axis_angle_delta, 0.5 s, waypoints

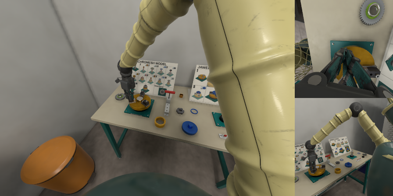R 686 150 115, 0 0 -100, 88 -47 0, 6. Base. Camera 136 3 567, 77 3 -64, 3 -100 0

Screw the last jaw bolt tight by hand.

position: 0.0 0.0 0.3; rotation: -0.99 0.01 0.11 0.5; gripper: 2.1
base: 0.0 0.0 0.0
